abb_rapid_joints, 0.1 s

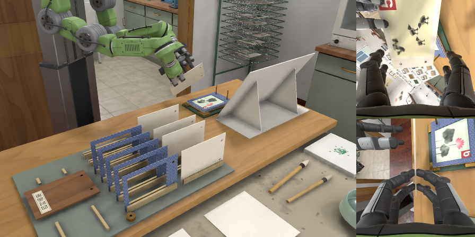R joints -2 -16 76 36 82 -120 87, 491 -17 144, -7 66 -75, 76 -45 -46, 0, tips 18 -6 146, 18 7 146, -18 7 146, -18 -6 146. L joints 1 -33 33 108 47 -66 -52, 513 102 160, 75 -39 -53, -11 72 -68, 126, tips 18 74 147, 18 -74 147, -18 -74 147, -18 74 147. Torso joints 815. Base. Camera 979 -1184 651, -33 81 -49, 92 39 2
T_ROB_R: MoveAbsJ [-2.0,-15.6,75.8,36.0,82.3,-119.6,86.6], vmax, fine, tool0;
T_ROB_R: g_MoveTo 0.0;
T_ROB_R: Set_thumb [18.5,-6.4,145.9];
T_ROB_R: Set_index [18.4,6.7,146.0];
T_ROB_R: Set_middle [-18.4,6.6,145.6];
T_ROB_R: Set_ring [-18.4,-6.5,146.0];
T_ROB_L: MoveAbsJ [0.6,-33.4,32.6,107.5,46.7,-65.5,-51.7], vmax, fine, tool0;
T_ROB_L: g_MoveTo 126.1;
T_ROB_L: Set_thumb [18.5,73.6,146.8];
T_ROB_L: Set_index [18.4,-74.0,146.7];
T_ROB_L: Set_middle [-18.4,-73.9,146.7];
T_ROB_L: Set_ring [-18.4,74.2,146.8];
Set_torso [814.9];
Set_base [0.0,0.0,0.0];

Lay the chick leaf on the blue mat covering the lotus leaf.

T_ROB_R: MoveAbsJ [-2.7,-15.8,74.8,36.3,83.1,-116.8,85.5], vmax, fine, tool0;
T_ROB_R: Set_thumb [18.5,10.1,137.9];
T_ROB_R: Set_index [18.4,-16.9,133.2];
T_ROB_R: Set_middle [-18.4,-15.0,133.2];
T_ROB_R: Set_ring [-18.4,16.8,133.0];
T_ROB_L: MoveAbsJ [0.5,-33.6,32.5,107.7,46.7,-65.3,-51.7], vmax, fine, tool0;
T_ROB_L: Set_thumb [18.5,73.4,147.3];
T_ROB_L: Set_index [18.4,-73.1,147.0];
T_ROB_L: Set_middle [-18.4,-73.0,147.0];
T_ROB_L: Set_ring [-18.4,73.3,147.1];
Set_base [0.0,-0.1,0.0];
